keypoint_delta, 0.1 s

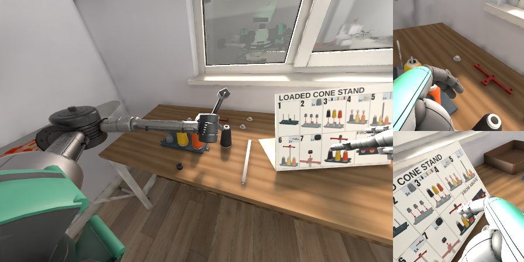R 357 248 234, -22 70 68, 95 -1 31, 96, tips 15 -12 123, 23 106 124, 6 106 125, -10 40 66, -21 39 60. L 40 324 448, 50 70 52, 71 1 -70, 57, tips 15 -11 124, 24 -83 125, 6 -83 126, -10 -40 66, -21 -39 60. Base. Head 33 28. Camera 485, -7 61 79, 99 11 0

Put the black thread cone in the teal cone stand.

R500500500499499500499499500t500500500i500500500m500500500r499500501l500499500 L518519505503501494498501502t500500500i500500500m500500500r500500500l499500499 B500500500
